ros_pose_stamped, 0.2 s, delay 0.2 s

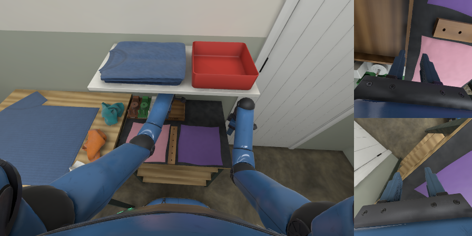R 562 -301 55, 0 0 -100, -82 57 0, 50. L 634 96 88, 0 11 -99, -100 4 0, 34. Head 3 54. Camera 103 3 794, 58 3 -81, 5 -100 0
right_pose: {position: {x: 0.5618, y: -0.3007, z: 0.0547}, orientation: {x: 0.466, y: -0.885, z: 0.000, w: 0.001}}
right_gripper: {position: 0.0501}
left_pose: {position: {x: 0.6338, y: 0.0961, z: 0.0883}, orientation: {x: -0.692, y: 0.720, z: 0.039, w: 0.040}}
left_gripper: {position: 0.0340}
head: {pan: 0.051, tilt: 0.950}

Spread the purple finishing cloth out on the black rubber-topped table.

right_pose: {position: {x: 0.5770, y: -0.2693, z: 0.0523}, orientation: {x: 0.592, y: -0.806, z: 0.000, w: 0.002}}
right_gripper: {position: 0.0401}
left_pose: {position: {x: 0.6156, y: 0.0506, z: 0.0825}, orientation: {x: -0.699, y: 0.715, z: 0.018, w: 0.016}}
left_gripper: {position: 0.0371}
head: {pan: 0.053, tilt: 0.949}
